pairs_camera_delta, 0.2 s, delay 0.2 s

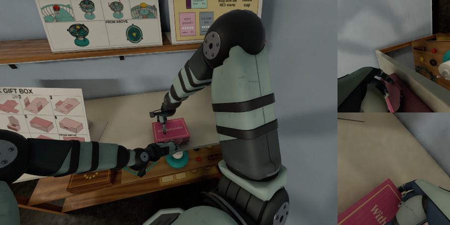R -37 73 636, -4 91 42, -36 -41 84, 61, tips 13 -11 103, 13 88 104, 5 37 62, -9 33 55. L -5 151 588, -1 -10 99, -100 -5 -2, 41, tips 9 -3 98, 12 -77 99, 6 -37 62, -8 -34 55. Base. Head -34 46. Camera 1345, 0 -70 -72

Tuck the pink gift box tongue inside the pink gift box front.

R: position x=+0 y=+1 z=+0 rotation rx=-0.5 ry=+0.2 rz=-0.2 grip=-4 thumb thumb_x=+0 thumb_y=-1 thumb_z=+0 index index_x=+1 index_y=-9 index_z=+2 middle middle_x=+0 middle_y=+0 middle_z=+0 ring ring_x=+0 ring_y=+0 ring_z=+0 | L: position x=-2 y=-2 z=+0 rotation rx=+0.5 ry=+1.3 rz=-3.0 grip=+1 thumb thumb_x=+1 thumb_y=+2 thumb_z=+0 index index_x=+0 index_y=+0 index_z=+0 middle middle_x=+0 middle_y=+0 middle_z=+0 ring ring_x=+0 ring_y=+0 ring_z=-1 | base forward=+0 left=+0 turn_left=+0.0
